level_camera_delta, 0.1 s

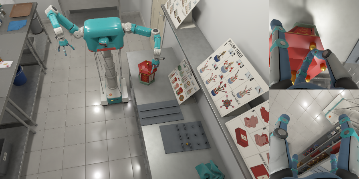R -680 1167 1339, 0 100 0, 99 0 16, 126, tips 0 -73 123, 72 0 123, 0 72 123, -72 0 123. L 219 1362 1282, 0 100 -2, 88 -1 -47, 0, tips 0 1 122, 85 0 117, 0 -7 123, -85 0 117. Base. Camera 2451, 0 81 59, 100 0 0

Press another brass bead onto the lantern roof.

R503500498500500500500 L506493506501504500500t500495492i506500495m500516485r494500496 B500500500
